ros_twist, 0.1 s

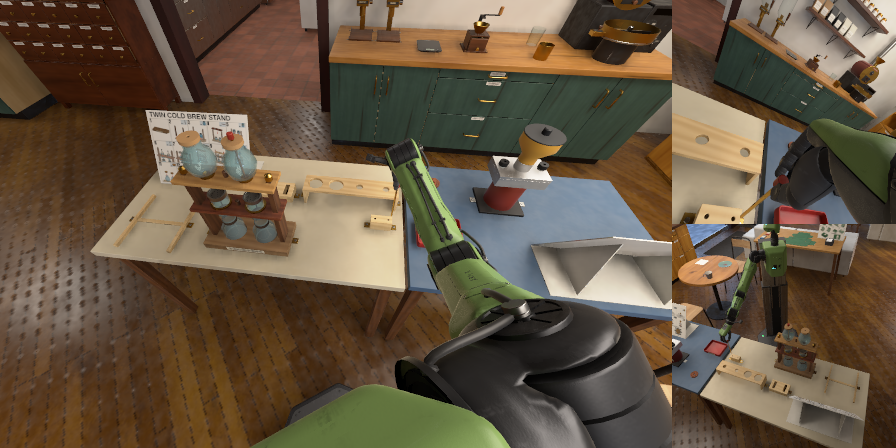R 595 -474 222, 3 -4 -100, 61 -79 5, 8, tips 16 34 125, 20 59 126, 4 55 125, -10 41 66. Base. Head -25 52. Camera 118 -32 803, 56 -26 -79, -42 -91 0

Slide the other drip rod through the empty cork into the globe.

twist: {linear: {x: 0.009, y: 0.014, z: 0.055}, angular: {x: 0.00, y: 0.00, z: 0.00}}
gripper: {position: 0.000}
thumb: {thumb_x: 0.000, thumb_y: 0.000, thumb_z: 0.000}
index: {index_x: 0.000, index_y: 0.000, index_z: 0.000}
middle: {middle_x: 0.000, middle_y: 0.000, middle_z: 0.000}
ring: {ring_x: 0.000, ring_y: 0.000, ring_z: 0.000}
cmd_vel: {linear: {x: 0.000, y: 0.000}, angular: {z: 0.00}}
head: {pan: 0.00, tilt: 0.00}
